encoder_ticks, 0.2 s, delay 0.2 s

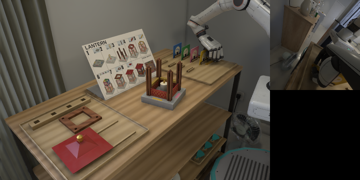R joints 32 55 66 -53 119 128, 493 -356 3, -6 -4 -100, -96 29 4, 0, tips 25 49 154, 26 81 156, 9 61 103, -14 57 92, -30 55 83. Torso joints 474. Base. Camera 130 1059 585, 51 -70 -49, -82 -56 -6
2412,2674,2798,1448,3406,3503,0,25,49,154,26,81,156,9,61,103,-14,57,92,-30,55,83,474,0,0,2048

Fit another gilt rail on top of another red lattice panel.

2412,2662,2799,1438,3423,3491,0,26,58,151,27,73,152,9,61,96,-14,57,86,-29,56,77,474,0,0,2048
